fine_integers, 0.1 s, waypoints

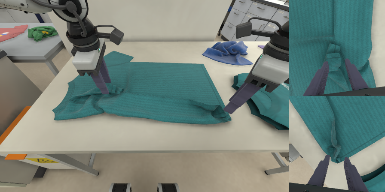R 360 -274 900, 0 0 -100, 72 -70 0, 40. L 462 146 884, 14 0 -99, -99 -2 -14, 45. Base. Head 0 49. Camera 148 0 1179, 66 0 -75, 0 -100 0
36013,-27420,89961,-28925,-12180,-22,3951,46231,14627,88357,-21719,21291,-1497,4492,0,0,0,8,8495

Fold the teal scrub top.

36005,-27401,89052,-29267,-11354,-30,3951,46224,14624,87417,-21614,21404,-1533,4492,1,-3,-2,64,8480
